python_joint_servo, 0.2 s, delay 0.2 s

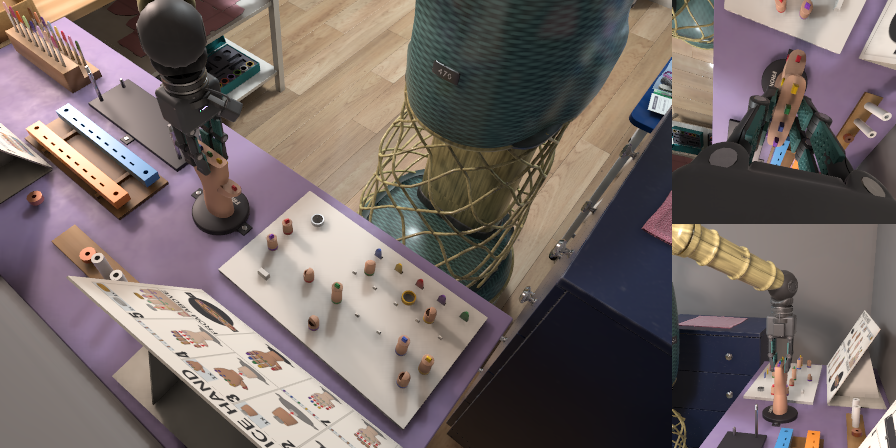R joints 134 40 48 115 -63 -69 -35, 653 -172 985, 0 0 -100, 100 5 0, 27. Torso joints 554. Camera 952 375 1628, -44 -37 -82, -67 74 2
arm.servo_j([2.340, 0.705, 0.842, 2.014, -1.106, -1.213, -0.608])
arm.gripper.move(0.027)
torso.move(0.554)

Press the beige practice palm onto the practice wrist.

arm.servo_j([2.339, 0.706, 0.841, 2.013, -1.107, -1.213, -0.609])
arm.gripper.move(0.044)
